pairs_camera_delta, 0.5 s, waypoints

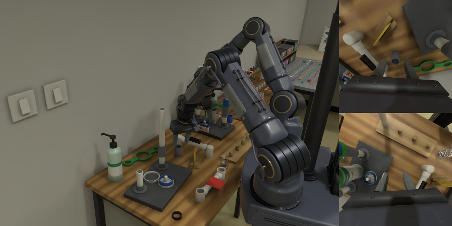R 205 23 1499, 24 89 39, -9 42 -91, 41. L 51 130 1370, -11 79 61, -91 17 -38, 49. Base. Camera 791, 1 -90 -43

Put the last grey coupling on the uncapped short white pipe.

R: position x=+186 y=-90 z=-28 rotation rx=+0.2 ry=+1.1 rz=-0.3 | L: position x=-3 y=+1 z=+13 rotation rx=+0.8 ry=+0.4 rz=+0.9 | base forward=+0 left=+0 turn_left=+0.0
